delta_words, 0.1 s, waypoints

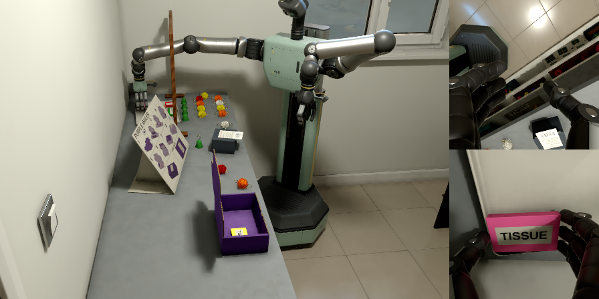R -464 935 2184, 0 100 0, 23 0 -97, 88, tips 0 -55 145, 23 51 146, 0 51 146, -23 50 146. L 370 784 1681, 1 100 0, -57 0 -82, 49, tips 0 34 145, 23 -33 146, 0 -32 146, -23 -32 146. Base. Camera 981, 1 49 87, 100 -1 0

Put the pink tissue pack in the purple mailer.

R up 11 near 1 tipaway 0 close 15t500514500i500493500m500493500r500493500 L right 0 cw 1 open 1t500501500i500500500m500501500r500500500 B499500500
